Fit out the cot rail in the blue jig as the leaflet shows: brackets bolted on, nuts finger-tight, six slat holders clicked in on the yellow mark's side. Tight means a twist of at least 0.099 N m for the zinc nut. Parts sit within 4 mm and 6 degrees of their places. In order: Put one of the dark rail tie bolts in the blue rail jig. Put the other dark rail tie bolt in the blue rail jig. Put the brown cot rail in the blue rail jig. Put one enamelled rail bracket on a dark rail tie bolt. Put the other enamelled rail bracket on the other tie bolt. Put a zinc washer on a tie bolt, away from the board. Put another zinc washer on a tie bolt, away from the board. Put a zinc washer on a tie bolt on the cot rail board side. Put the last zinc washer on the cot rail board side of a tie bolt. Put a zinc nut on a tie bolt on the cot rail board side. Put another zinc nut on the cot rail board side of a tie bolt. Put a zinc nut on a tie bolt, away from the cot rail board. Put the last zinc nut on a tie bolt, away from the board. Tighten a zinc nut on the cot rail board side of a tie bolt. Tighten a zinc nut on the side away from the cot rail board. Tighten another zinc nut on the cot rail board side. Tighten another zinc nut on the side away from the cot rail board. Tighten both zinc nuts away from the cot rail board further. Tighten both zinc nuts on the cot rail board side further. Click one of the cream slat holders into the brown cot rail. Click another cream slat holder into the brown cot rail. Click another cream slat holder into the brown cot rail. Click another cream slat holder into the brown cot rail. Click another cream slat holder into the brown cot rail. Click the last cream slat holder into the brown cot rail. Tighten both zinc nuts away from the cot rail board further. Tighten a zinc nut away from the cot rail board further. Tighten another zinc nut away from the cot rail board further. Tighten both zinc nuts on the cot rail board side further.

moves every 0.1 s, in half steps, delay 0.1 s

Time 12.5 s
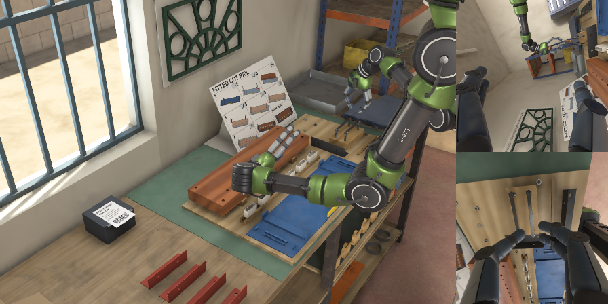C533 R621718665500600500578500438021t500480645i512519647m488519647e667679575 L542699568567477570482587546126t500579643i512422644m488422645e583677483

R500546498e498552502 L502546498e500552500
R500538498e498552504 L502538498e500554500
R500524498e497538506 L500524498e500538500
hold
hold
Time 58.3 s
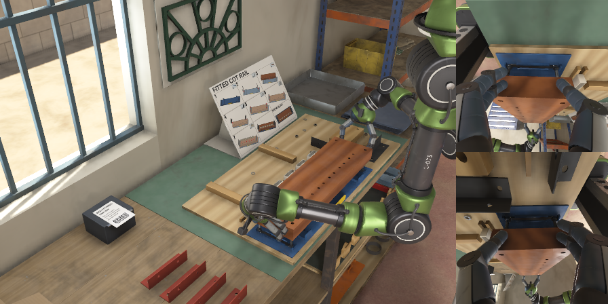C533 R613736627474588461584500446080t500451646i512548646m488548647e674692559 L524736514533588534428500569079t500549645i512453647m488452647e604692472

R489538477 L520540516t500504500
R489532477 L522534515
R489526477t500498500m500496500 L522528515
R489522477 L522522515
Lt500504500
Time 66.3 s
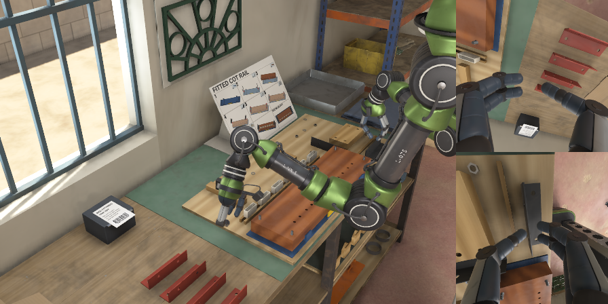C533 R637738646517598487577479440016t500483645i512516646m488516646e672692563 L496715499498600508453506412026t500522629i512479630m488479630e581689481

L483484490494590501500
L485486490495586506500
L487486490495576507500
L489488493497566508500
L491490495497552506500
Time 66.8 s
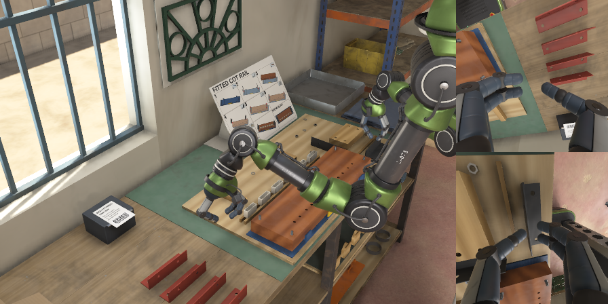C533 R638738646517598487577479440016t500483645i512516646m488516646e672692563 L492711496503600502410503457026t500522629i512479630m488479630e582689479

L494494495500538504500
L496494496500524502500
hold
L500498498
hold
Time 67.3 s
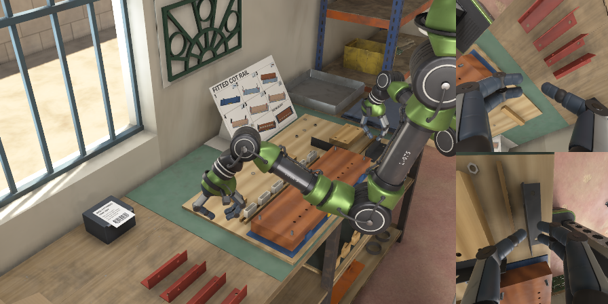C533 R637738646517598487577479440016t500483645i512516646m488516646e672692563 L490710495501600500401500483026t500522629i512479630m488479630e583689478

hold
hold
R502522498
R500544498
R500556498
R500552498
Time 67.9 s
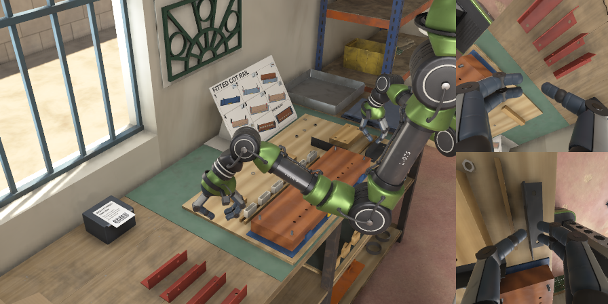C533 R637742646517598487577478440016t500483645i512516646m488516646e672692562 L490710496500600500401500483026t500522629i512479630m488479630e583689478

R502534498
hold
hold
hold
hold
Rt500505500i500496500m500496500
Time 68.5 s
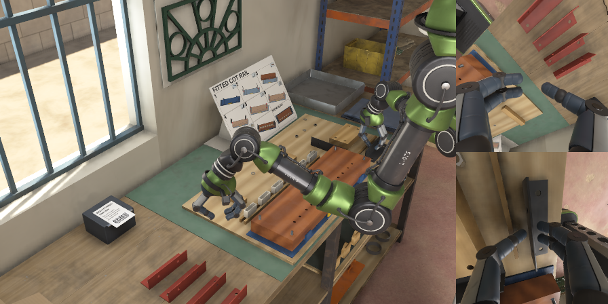C533 R637748646517598487577479440016t500483645i512516646m488516646e672692562 L490710496500600500401500483026t500522629i512479630m488479630e583689478

hold
Rt500505500i500496500
Rt500505500i500496500m500496500
Rt500505500i500496500m500496500
Rt500505500i500496500m500496500
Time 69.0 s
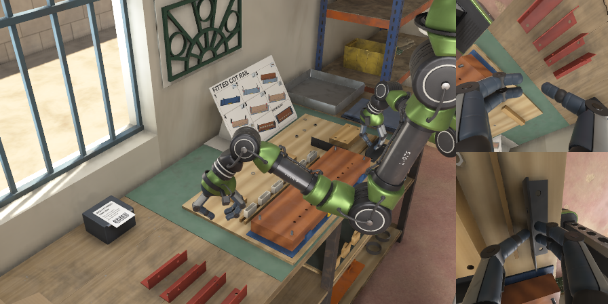C533 R637748646517598487577479440006t500489646i512512646m488511646e673692562 L490710496500600500401500483026t500522629i512479630m488479630e583689478

Rt500500499i500496500m500496500
Ri500496500m500496500
Rt500502499i500499500m500499500
Rt500512496i500493497m500493497
R500500500t500521490i500487493m500487493
Rt500526485i500481490m500481490
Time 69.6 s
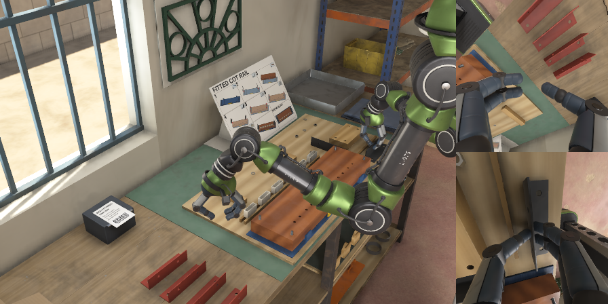C533 R637748646517598487577479440000t500492645i512508647m488508647e673692562 L490710496500600500401500483026t500522629i512479630m488479630e583689478

Rt500524486i500481490m500481490
hold
Rt500522487i500480490m500480490
hold
R502494498
R500472498
R500444498
R495416493
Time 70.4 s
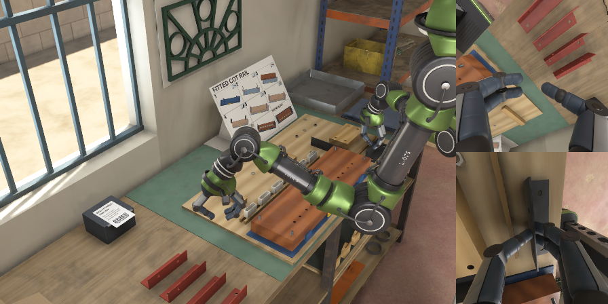C533 R637747646517598487577479440000t500494644i512508646m488508646e673692562 L490710496500600500401500483026t500522629i512479630m488479630e583689478

R486398482
R465392458500492500500
R445398433500482500500
R422426407498472500500
R408458389498464500500
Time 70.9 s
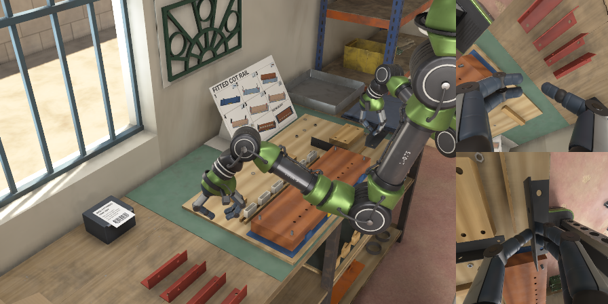C533 R632728640517598488580479443000t500494644i512508646m488507646e672692561 L490710496500600500401500483026t500522629i512479630m488479630e583689478

R397482380498458500500
R395494375498454500500
R393498375498454502500
R393500375498454502500
R393500375500454502500
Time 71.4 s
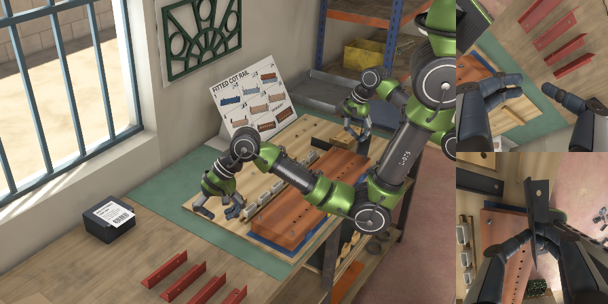C533 R611722616521598494593478469000t500494644i512508646m488507646e675692557 L490710495500600500401500483026t500522629i512479630m488479630e583689478

R393500375500454502500
R393500375498454502500
R393498375498454500500
R393498375498454500500
R393498375498454500500
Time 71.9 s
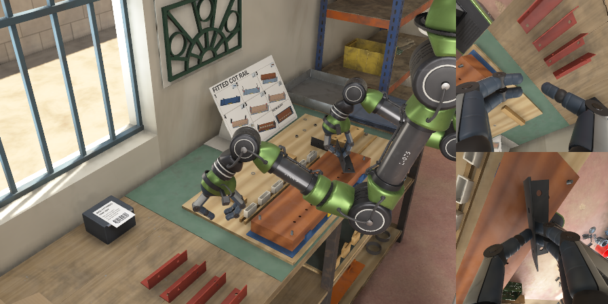C533 R589723590522598501598478501000t500494644i512508646m488507646e671692560 L490710496500600500401500483026t500522629i512479630m488479630e583689478

R394498373498454502500
R396498373498456502500
R396498373498456502500
R395498375500454502500
R393498375500454502500
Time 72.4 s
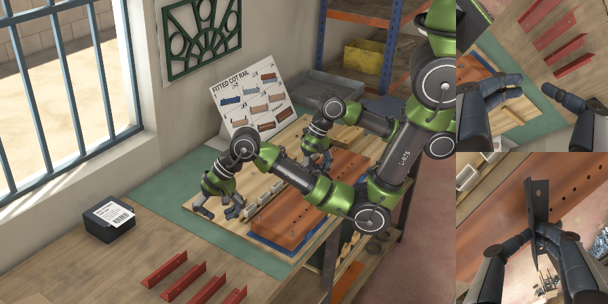C533 R567723564521597508592478533000t500494644i512508646m488507646e654690560 L490710495500600500401500483026t500522629i512479630m488479630e583689478

R393498375498454502500
R393498375498454500500
R393498375498454502500
R395500375498456502500
R399506380498458502500
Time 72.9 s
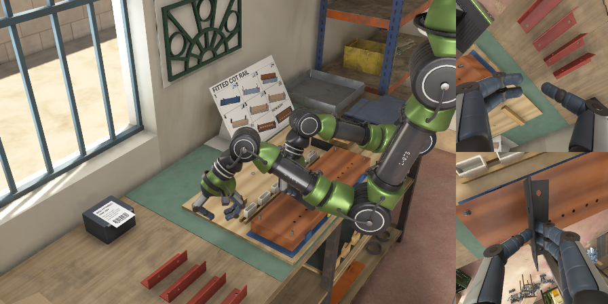C533 R544723537517597515576477561000t500494644i512508646m488507646e632682552 L490710495500600500401500483026t500522629i512479630m488479630e583689478

R415520400500468502500
R436532422500480502500
R463528456
R484514478
hold
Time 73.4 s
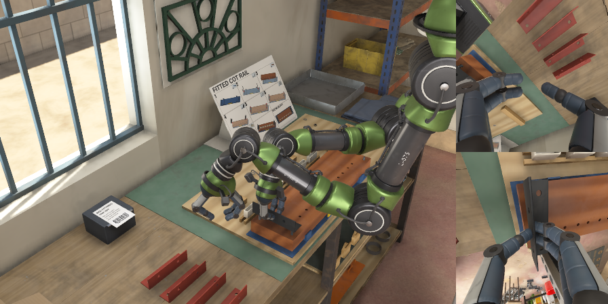C533 R527727517514597518561477576000t500494644i512508646m488508646e614669543 L490710495501600500401501483026t500522629i512479630m488479630e584689478

hold
hold
R502498500
R502502500
R504512500504498500500
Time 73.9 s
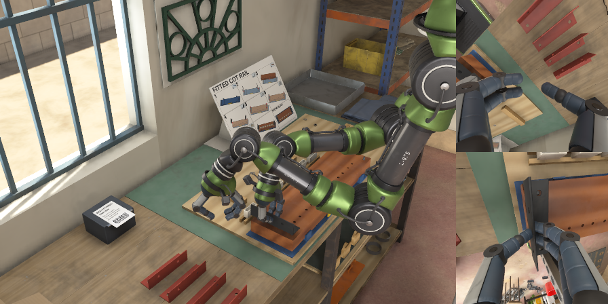C533 R527728517513598517561478576000t500494644i512508646m488508646e614669543 L490710495501600500401501483026t500522629i512479630m488479630e584689478

R506518503
R506518501
R504518500
R502520500
R502518500
